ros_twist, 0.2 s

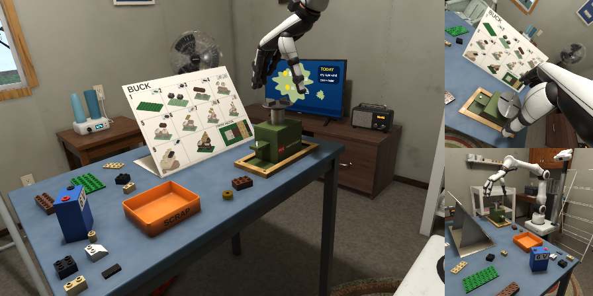R 600 -8 232, 1 0 -100, 100 0 1, 136, tips 21 -15 175, 30 147 177, 6 148 178, -18 149 173, -40 143 148. Base. Camera 57 679 398, 71 -60 -37, -67 -74 -9

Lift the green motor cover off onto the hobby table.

twist: {linear: {x: -0.007, y: 0.016, z: -0.055}, angular: {x: 0.00, y: 0.00, z: 0.00}}
gripper: {position: 0.122}
thumb: {thumb_x: 0.000, thumb_y: 0.055, thumb_z: 0.004}
index: {index_x: -0.001, index_y: -0.067, index_z: 0.008}
middle: {middle_x: 0.000, middle_y: -0.067, middle_z: -0.001}
ring: {ring_x: 0.000, ring_y: -0.064, ring_z: 0.001}
little: {little_x: 0.002, little_y: -0.052, little_z: 0.026}
cmd_vel: {linear: {x: 0.000, y: 0.000}, angular: {z: 0.00}}
